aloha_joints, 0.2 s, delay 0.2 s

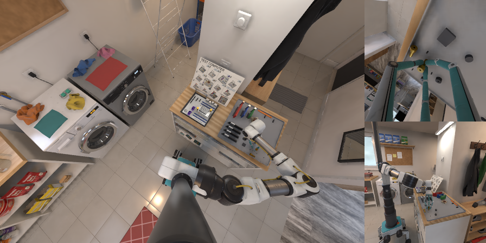R joints 71 69 -95 116 66 -103 56, 398 -493 27, -25 -45 -86, 97 -14 -21, 7, tips 0 -12 198, 6 3 199, -9 6 199. Torso joints 423. Base. Camera 35 10 1062, 34 14 -93, 37 -93 -1
[1.232, 1.211, -1.666, 2.026, 1.154, -1.790, 0.971, 0.04, 0.000, -0.012, 0.198, 0.006, 0.003, 0.199, -0.009, 0.006, 0.199, 0.423, 0.000, 0.000, 0.000]

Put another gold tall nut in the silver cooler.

[1.227, 1.213, -1.667, 2.025, 1.151, -1.782, 0.971, 0.05, 0.000, -0.013, 0.199, 0.007, 0.003, 0.199, -0.010, 0.007, 0.199, 0.423, 0.000, 0.000, 0.000]
